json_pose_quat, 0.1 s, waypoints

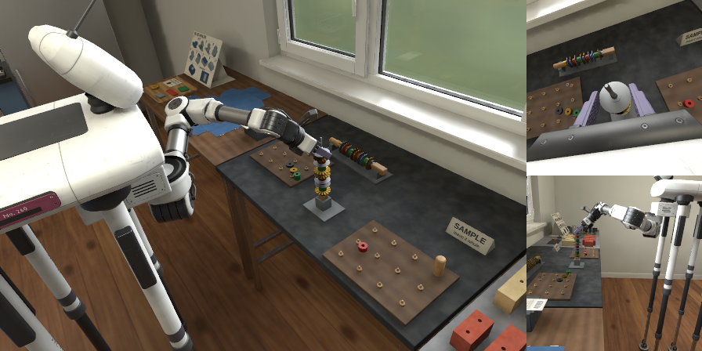R 735 6 246, 71 1 -70, 2 -100 0, 52. Base. Camera 167 -838 902, 31 75 -58, 88 -47 -13
{"arm": {"position": [0.735, 0.006, 0.246], "rotation": [0.005, -0.923, -0.007, -0.384], "gripper": 0.052}, "base": [0.000, 0.000, 0.000]}

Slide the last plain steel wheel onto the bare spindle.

{"arm": {"rotation": [0.007, -0.924, -0.007, -0.383], "gripper": 0.062}}
